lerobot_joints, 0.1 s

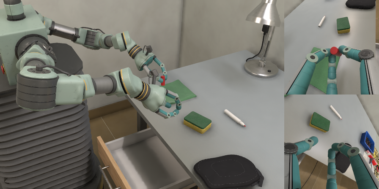R joints 37 112 -52 129 59 -36 140, 423 -519 911, 77 -9 -64, 11 -96 27, 24, tips 0 -43 147, 7 4 147, -7 4 147. L joints 62 -1 -67 93 57 -64 145, 525 -261 863, 40 -77 -50, -79 -56 23, 9, tips 0 26 146, 6 -2 148, -5 -2 147. Torso joints 230. Camera -70 -1231 1576, 37 73 -58, 89 -46 0
{"right_j1.pos": 36.6, "right_j2.pos": 112.1, "right_j3.pos": -51.7, "right_j4.pos": 128.7, "right_j5.pos": 58.6, "right_j6.pos": -35.7, "right_j7.pos": 140.3, "right_grip.pos": 17, "right_thumb_x.pos": 0.0, "right_thumb_y.pos": -43.0, "right_thumb_z.pos": 146.8, "right_index_x.pos": 7.5, "right_index_y.pos": 4.2, "right_index_z.pos": 146.8, "right_middle_x.pos": -7.5, "right_middle_y.pos": 4.2, "right_middle_z.pos": 146.9, "left_j1.pos": 61.8, "left_j2.pos": -1.1, "left_j3.pos": -67.5, "left_j4.pos": 92.6, "left_j5.pos": 56.7, "left_j6.pos": -63.8, "left_j7.pos": 145.5, "left_grip.pos": 7, "left_thumb_x.pos": 0.0, "left_thumb_y.pos": 26.4, "left_thumb_z.pos": 146.0, "left_index_x.pos": 5.7, "left_index_y.pos": -1.6, "left_index_z.pos": 147.5, "left_middle_x.pos": -5.4, "left_middle_y.pos": -1.6, "left_middle_z.pos": 147.5, "t1.pos": 230.5}

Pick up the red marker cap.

{"right_j1.pos": 35.7, "right_j2.pos": 96.4, "right_j3.pos": -39.6, "right_j4.pos": 127.8, "right_j5.pos": 62.7, "right_j6.pos": -66.9, "right_j7.pos": 158.9, "right_grip.pos": 17, "right_thumb_x.pos": 0.0, "right_thumb_y.pos": -42.8, "right_thumb_z.pos": 146.8, "right_index_x.pos": 7.3, "right_index_y.pos": 4.0, "right_index_z.pos": 146.4, "right_middle_x.pos": -7.3, "right_middle_y.pos": 4.0, "right_middle_z.pos": 146.4, "left_j1.pos": 59.2, "left_j2.pos": 6.5, "left_j3.pos": -62.8, "left_j4.pos": 102.8, "left_j5.pos": 56.3, "left_j6.pos": -68.0, "left_j7.pos": 156.9, "left_grip.pos": 6, "left_thumb_x.pos": 0.0, "left_thumb_y.pos": 18.6, "left_thumb_z.pos": 142.8, "left_index_x.pos": -7.5, "left_index_y.pos": 4.3, "left_index_z.pos": 138.7, "left_middle_x.pos": 7.6, "left_middle_y.pos": 4.3, "left_middle_z.pos": 138.6, "t1.pos": 231.1}
